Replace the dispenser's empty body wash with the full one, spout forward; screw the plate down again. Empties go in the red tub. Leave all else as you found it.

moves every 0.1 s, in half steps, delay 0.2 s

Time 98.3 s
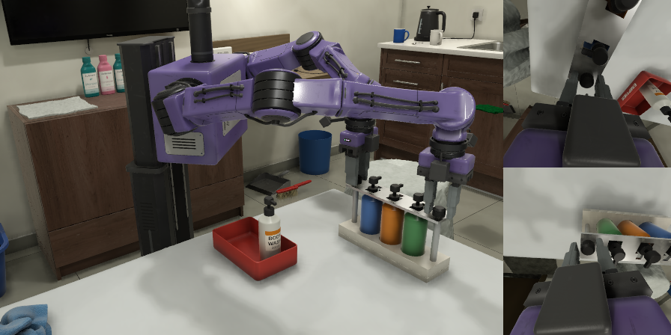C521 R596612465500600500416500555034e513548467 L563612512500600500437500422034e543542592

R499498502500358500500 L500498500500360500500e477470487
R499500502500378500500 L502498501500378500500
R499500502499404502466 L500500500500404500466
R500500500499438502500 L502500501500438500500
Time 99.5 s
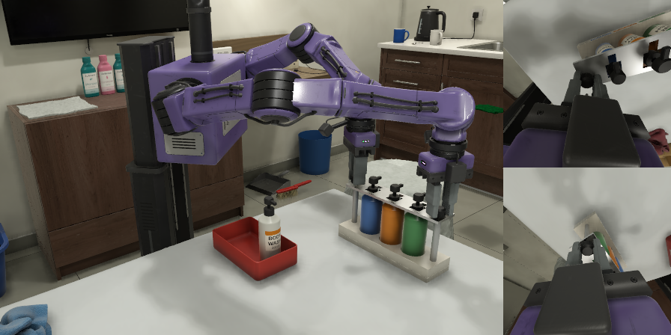C521 R596612465500600500401500489025e512548467 L563612512500600500500500400025e539537590

R502500501500644500500 L499500502500644500500e524538515
R502500501500646500500 L499500502500644500500
R502500501500646500500 L499500502500644500500e519540511
R503500499500646500500 L499500502500646500500
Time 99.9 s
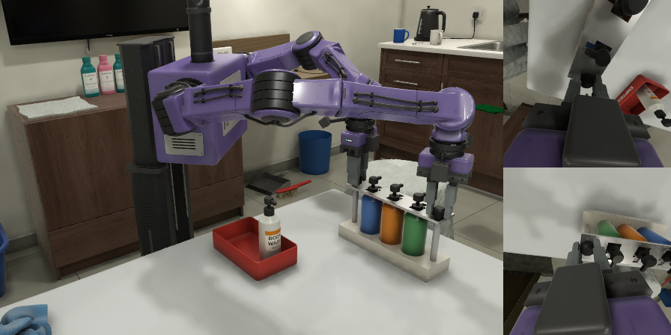C521 R596612465500600500424500565025e512548467 L563612511500600500428500431025e543542592

R503500499501644498500 L499500502500646500500
R503500499501646498500 L499500502500646500500e513538505
R503500499501646498500 L499500502500646500500
R503500499499646497500 L499500502498644499500e514542509
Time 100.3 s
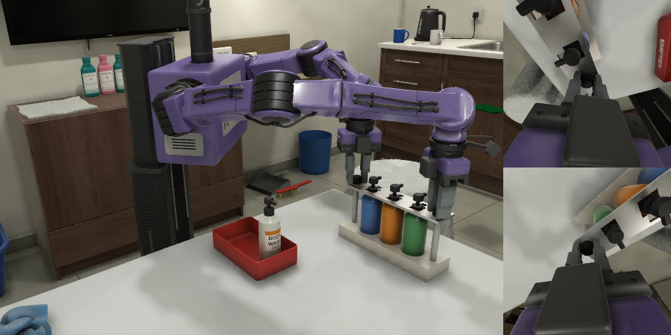C521 R596612465499600500496500600025e512548467 L563612511500600500400500506025e546548593

R503500499498644499500 L501500503498644499500
R503500497498644499500 L501500503498644499500e509540503
R503500497498646499500 L501500503498646499500
R503500497498646499500 L501500503498646499500e506536502
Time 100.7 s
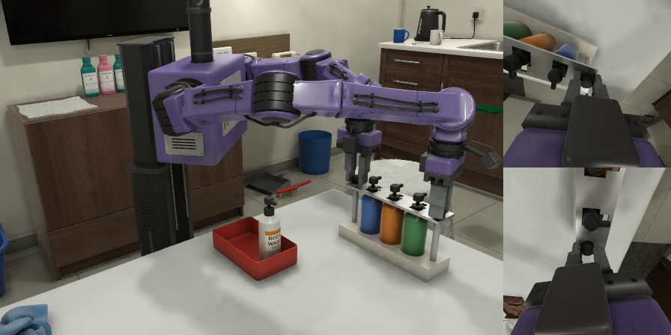C521 R596612465499600500570500571025e512548467 L563612511500600500436500577025e548555594

R503500497498646499500e501494504 L501500503498646499500e504538501
R501500496498646499500 L501500503498646499500
R501500496498646499500e497494501 L502500501498644499500e500538500
R501500496498646499500 L502500501498644499500
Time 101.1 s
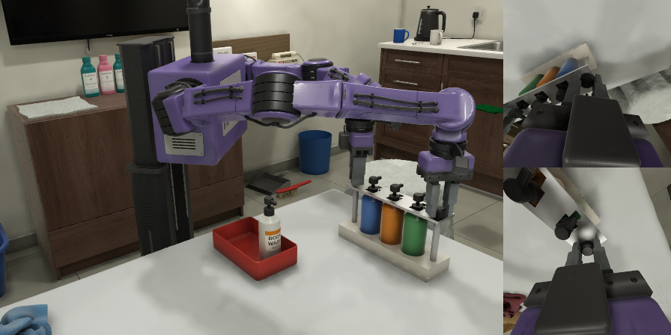C521 R596612465500600500599500487025e513548467 L563612512500600500523500597025e549562594

R501500496498646499500 L502500501498644499500e498538499
R501500498500646500500 L500500500498646499500
R501500498499642502500 L500500500498642499500e496536499
R501500498499622502500 L500500500498622499500
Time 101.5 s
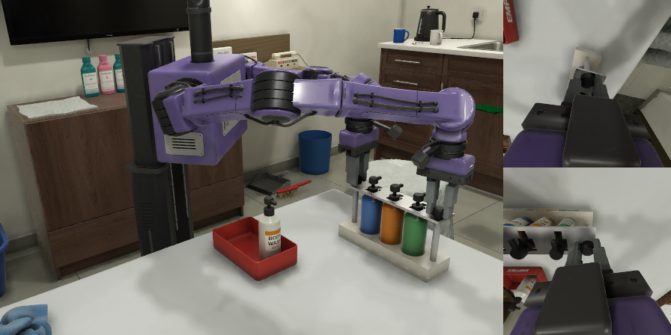C521 R596612465500600500566500425025e512548467 L563612512500600500581500558025e548566594

R501500498499596502500 L500500500500596500500
R501500498500560500500 L500500500500560500500
hold
L500500500500512500500
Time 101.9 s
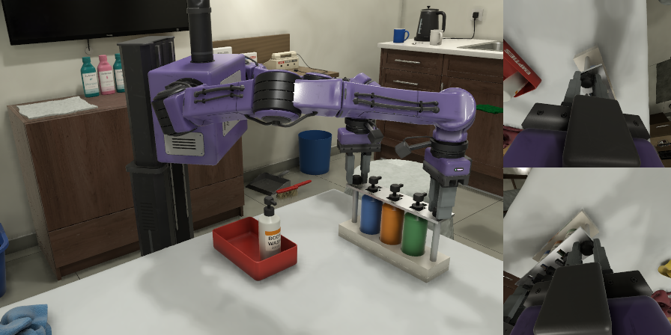C521 R596612465500600500505500400025e513548467 L563612512500600500600500496025e548571593

hold
hold
hold
R500500500498478499510 L500500500500478500510e499504502
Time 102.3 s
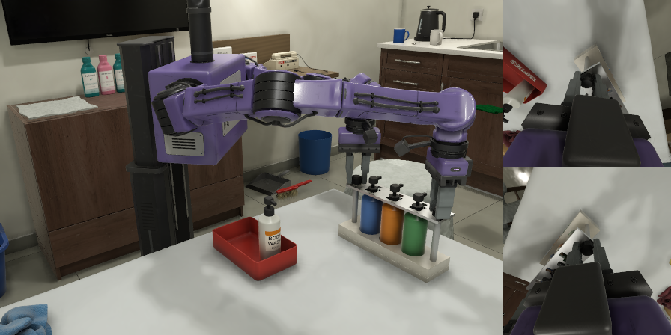C521 R596612465500600500497500400025e513548467 L563612512500600500599500487025e548571593

R500500500498452499509 L500500500500450500509
R500500500500414500500 L500500500500412500500
R500498500500386500500 L500498500500384500500e504478506
R500498500500366500500 L499498502499366502500
